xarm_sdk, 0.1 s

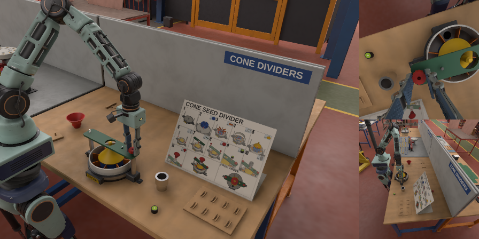R 293 -324 1011, 0 0 -100, 3 100 0, 30. Base. Camera -395 -971 1714, 72 46 -52, 56 -83 5
arm.set_servo_cartesian([293.2, -324.1, 1011.3, 180.0, 0.1, 178.1])
arm.set_gripper_position(183)
base.move(0.0, 0.0, 0.0)

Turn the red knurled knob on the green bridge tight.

arm.set_servo_cartesian([292.2, -324.3, 1012.3, 180.0, 0.1, 172.6])
arm.set_gripper_position(265)
base.move(-0.1, -0.2, 0.0)
